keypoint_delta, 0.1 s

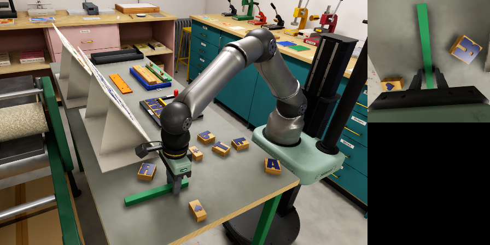R -4 538 507, 0 100 0, -43 0 90, 31. Base. Camera 556, 3 54 84, 100 -5 0

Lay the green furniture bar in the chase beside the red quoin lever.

R500500500500500500500500500 B500500500
